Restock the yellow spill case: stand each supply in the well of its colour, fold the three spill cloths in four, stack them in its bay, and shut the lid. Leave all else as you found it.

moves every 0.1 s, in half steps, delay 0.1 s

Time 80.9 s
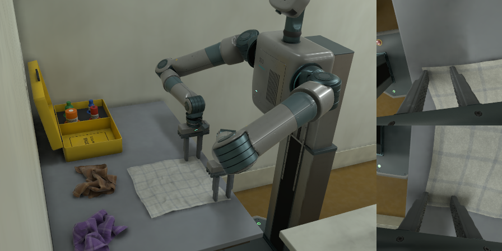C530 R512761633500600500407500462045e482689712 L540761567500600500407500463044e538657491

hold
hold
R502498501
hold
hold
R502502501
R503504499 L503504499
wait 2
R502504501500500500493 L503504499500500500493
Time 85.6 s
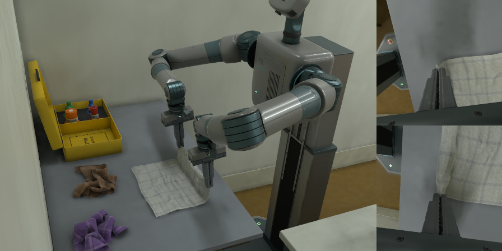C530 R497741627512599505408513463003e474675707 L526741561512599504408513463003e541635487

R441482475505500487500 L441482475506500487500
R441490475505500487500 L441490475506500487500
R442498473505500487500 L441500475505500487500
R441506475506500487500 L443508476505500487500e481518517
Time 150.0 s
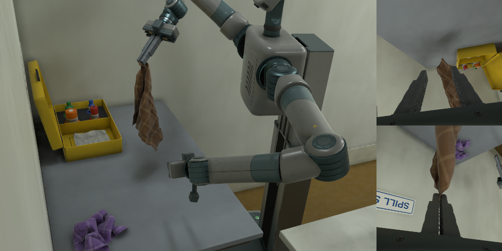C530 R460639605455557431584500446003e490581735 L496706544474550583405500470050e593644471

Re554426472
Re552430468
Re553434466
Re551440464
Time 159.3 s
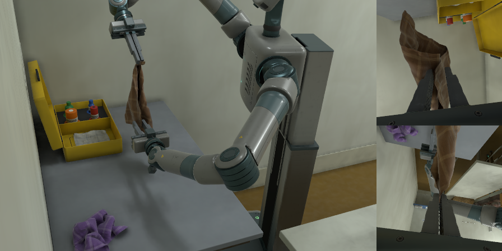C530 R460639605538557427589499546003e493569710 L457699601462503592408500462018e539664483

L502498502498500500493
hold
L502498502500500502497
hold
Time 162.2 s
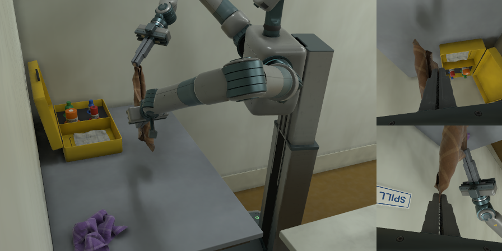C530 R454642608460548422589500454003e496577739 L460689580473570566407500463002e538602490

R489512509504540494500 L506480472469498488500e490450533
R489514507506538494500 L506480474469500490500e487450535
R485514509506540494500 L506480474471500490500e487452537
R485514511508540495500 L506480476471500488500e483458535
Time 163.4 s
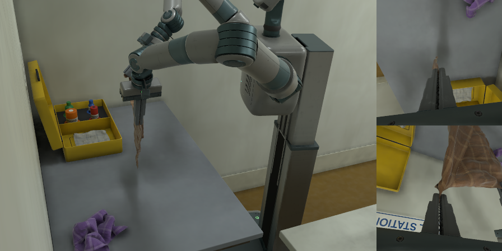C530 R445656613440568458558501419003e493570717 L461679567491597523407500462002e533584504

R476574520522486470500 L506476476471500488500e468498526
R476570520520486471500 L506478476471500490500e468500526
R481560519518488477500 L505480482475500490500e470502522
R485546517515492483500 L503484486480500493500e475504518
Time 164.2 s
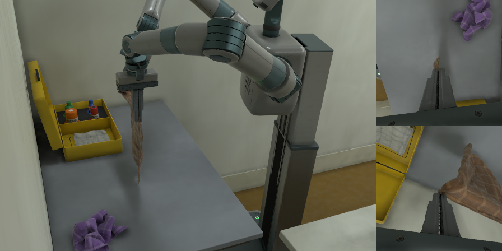C530 R439674617463586465567499426003e487576714 L462674562500600500407500462002e526583510

hold
hold
hold
L502498500
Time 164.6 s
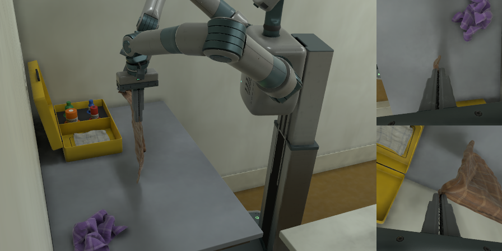C530 R439674617463586466567499426003e486577714 L462674562500600500407500462002e526583510

hold
hold
hold
hold
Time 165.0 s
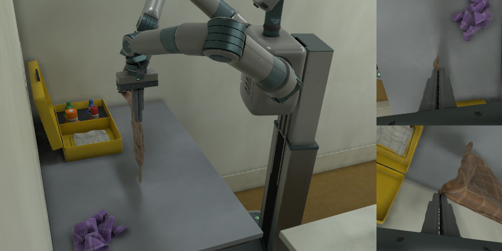C530 R439674617463586466567499426003e486577714 L462674562500600500407500462002e526583510

hold
hold
hold
hold
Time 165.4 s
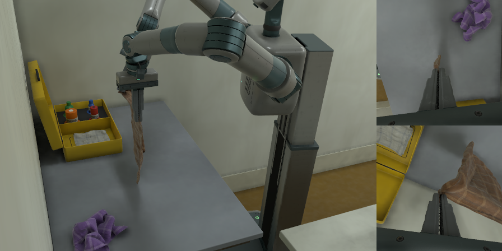C530 R439674617463587466567499426003e486577714 L462674562500600500407500462002e526583510

hold
hold
hold
hold
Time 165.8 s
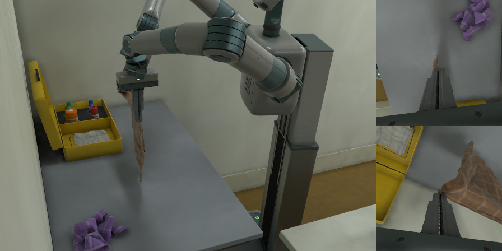C530 R439674617463587466567499426003e486577714 L462674562500600500407500462002e526583510

hold
hold
hold
hold
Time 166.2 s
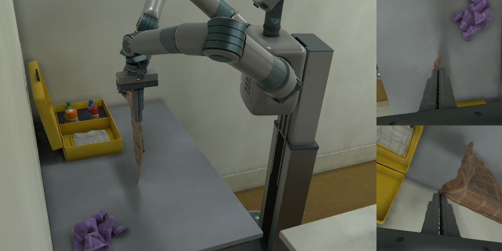C530 R439674617463587466567499426003e486577714 L462674562500600500407500462002e526583510

hold
hold
hold
hold
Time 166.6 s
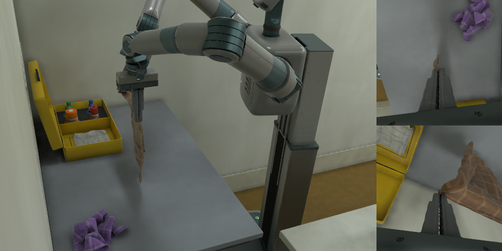C530 R439674617463587466567499426003e486577714 L462674562500600500407500462002e526583510

hold
hold
hold
hold
R503502510502506498500 L505484514e492506503
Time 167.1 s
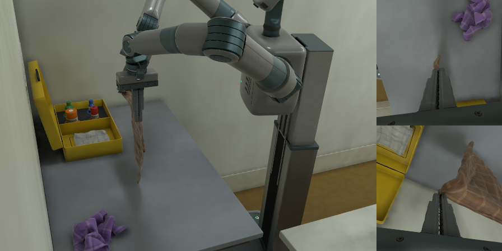C530 R439674617463587466567499426003e486577714 L462674562500600500407500462002e526583510

R507504517504514496500 L506468531e486510505
R511508521506522494500 L506448549e477514508
R514508523507526492500 L506436561e477504518
R514510523507528490500 L505430569e478486532
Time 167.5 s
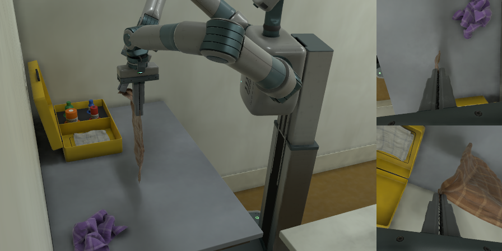C530 R440675619463588470561499421003e487576713 L462669566500600500407500462002e525584510

R514510525505530488500 L507426571
R514510525505530488500 L507426573
R514510525505530488500e491508489 L507426573
R514510525507530490500e484520495 L507428573
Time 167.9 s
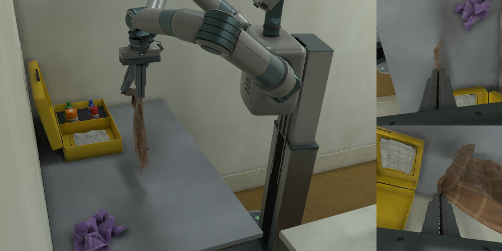C530 R442677623464591479547498412003e488574709 L463657578500600500407500462002e522580516

R514512525507530490500 L505426573
R514512525505530490500 L505426571
R514510523505528490500 L505428569e490464557
R515508519505524490500 L508438559e492468552
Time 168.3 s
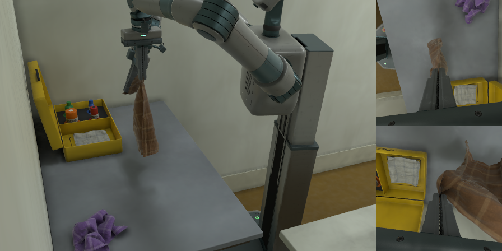C530 R444679627467594488532499405003e487575708 L463645589500600500407500462002e521574525

R511506515505518492500 L507452545e495476540
R507504509502512496500 L504472526
R504502504
hold
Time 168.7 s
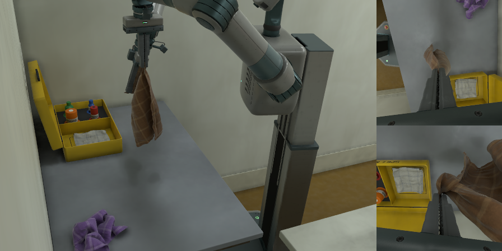C530 R445680629470595493522500402003e487575706 L464638596500600500407500462002e520569532

hold
L504496500
hold
hold
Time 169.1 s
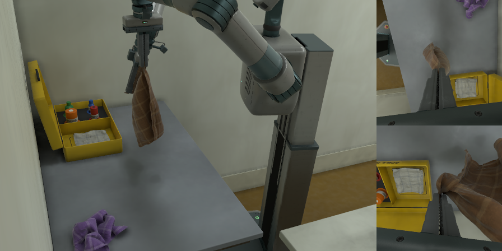C530 R445680629470595493521500402003e487575706 L464638596500600500407500462002e520569533

R502500502500500500533
hold
hold
hold
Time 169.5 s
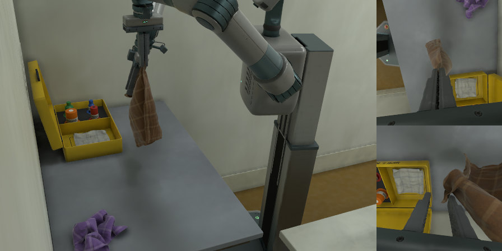C530 R445680629470595493521500402036e487575706 L464638596500600500407500462002e520569532

hold
hold
hold
hold
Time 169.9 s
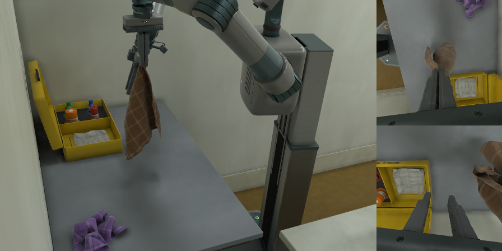C530 R445680629470595493521500402036e487575706 L464638596500600500407500462002e520569532

R504498500
R504498498
hold
hold
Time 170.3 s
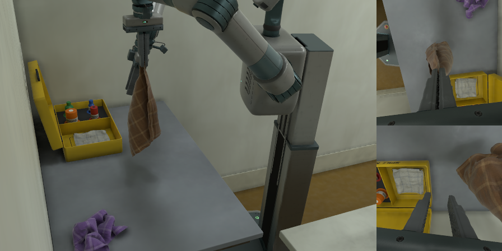C530 R445680629470595493521500402036e487575706 L464638596500600500407500462002e520569532

hold
hold
R502500502
R502504506498506494500
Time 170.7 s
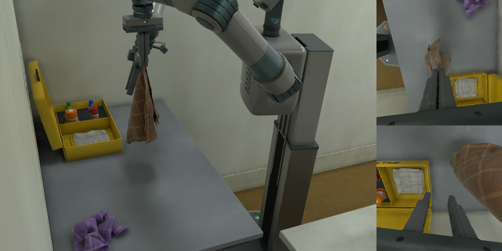C530 R445680629470595493521500402036e487575706 L464638596500600500407500462002e520569532

R501508510497514486500
R501512514496524478500
R503516518494530473500
R503518520492534469500
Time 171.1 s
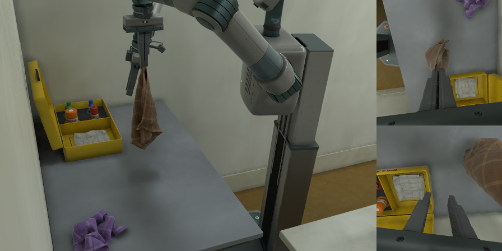C530 R445682630477597494513497401036e485577707 L464638596500600500407500462002e520569532

R502518522492534469500
R501516520492534469500
R503516520492534469500e477542516
R501516518492536469500
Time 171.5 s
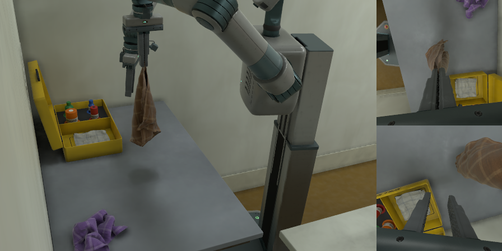C530 R445685634493599493492492401036e481584711 L464638596500600500407500462002e520569532

R501518518492536467500
R501516516492534467500
R501516516492534467500
R503516516492534469500
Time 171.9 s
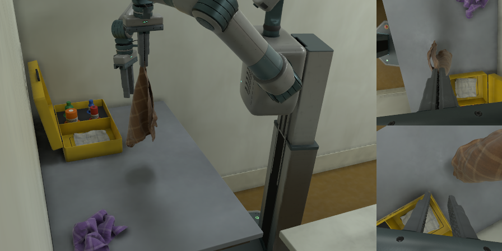C530 R445688636510599488470491405036e478590715 L464638596500600500407500462002e520569532

R503516514494534469500
R503516514494534469500
R503514510492534469500
R503516510490532469500e484548523
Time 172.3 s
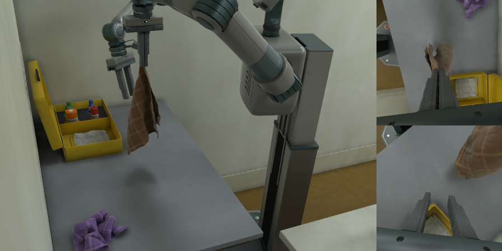C530 R445691639524595481451495413036e475598718 L464638596500600500407500462002e520569532

R503514508484530469500e486552529
R506514506478526470500e489560541
R506514502472522472500
R506512500468520474500
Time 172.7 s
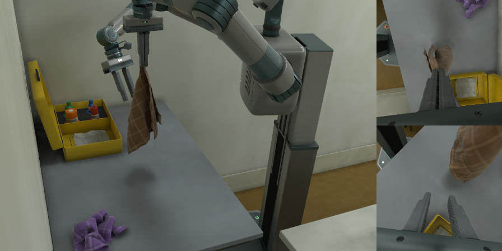C530 R445693640536587468437498423036e473606724 L464638596500600500407500462002e520569532

R504510500466520473500
R506510500464518473500
R504508498464518473500
R504508498464518473500
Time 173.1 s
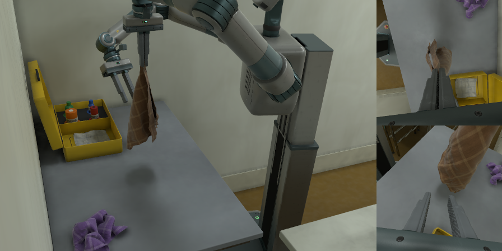C530 R446696640544573448428494431036e472618734 L464638597500600500407500462002e520569532

R504508498466520473500
R506508498466520473500e509580541
R504508498464520475500e509584537
R504508498464518475500e512586531
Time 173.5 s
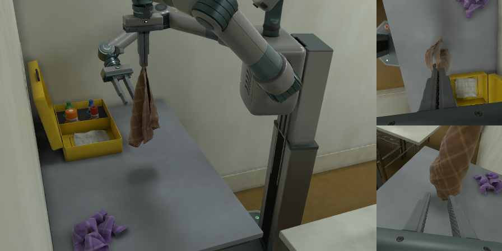C530 R446697640547554430420493440036e473632742 L464638597500600500407500462002e520569532

R504506500464518473500e514584529
R504508500464518473500
R502506500466520473500
R502506500466520473500
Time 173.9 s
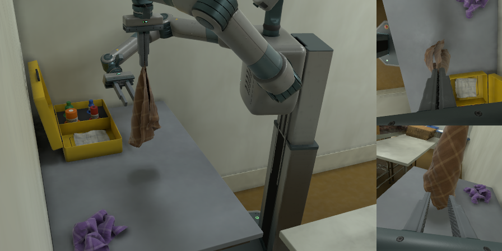C530 R446699640546531416413494451036e476645748 L464638597500600500407500462002e520569532

R500506502466518475500
R500506502470516478500
R500504502477512484500
R500500502487508489500
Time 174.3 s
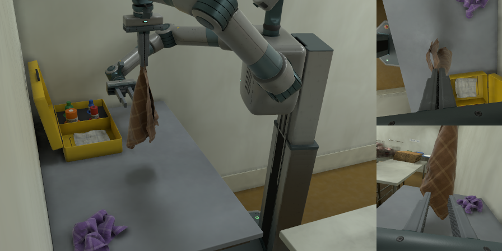C530 R446700640540509409408499460036e479658752 L464638597500600500407500462002e520569532

R502498500
hold
hold
hold
